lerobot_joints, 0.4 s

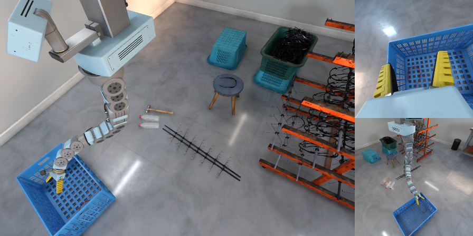R joints 26 4 10 19 46 -16 144, 648 -295 456, 73 -5 -68, -8 -100 0, 92. Torso joints 21. Base. Camera 463 624 1679, -46 -34 -82, -53 85 -6
{"j1.pos": 26.3, "j2.pos": 4.1, "j3.pos": 10.4, "j4.pos": 19.3, "j5.pos": 46.0, "j6.pos": -16.5, "j7.pos": 144.2, "grip.pos": 100, "t1.pos": 20.9, "forward.pos": 0.0, "left.pos": 0.0, "turn_left.pos": 0.0}

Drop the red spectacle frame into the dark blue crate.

{"done": true}
